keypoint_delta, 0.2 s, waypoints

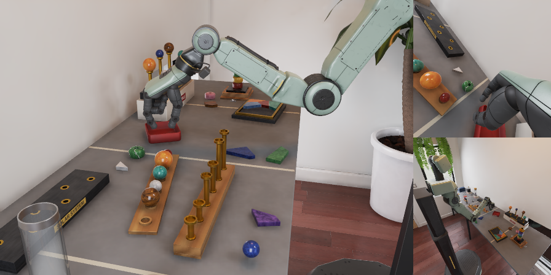R -124 370 997, -1 99 10, -100 0 -9, 16, tips 19 31 149, 20 81 150, 8 53 89, -13 48 80. Base. Camera 452, 0 38 92, 100 0 0

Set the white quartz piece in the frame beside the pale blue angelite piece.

R469507448485498518496498506t500499500i500500500m500500500r500500500 B500500500
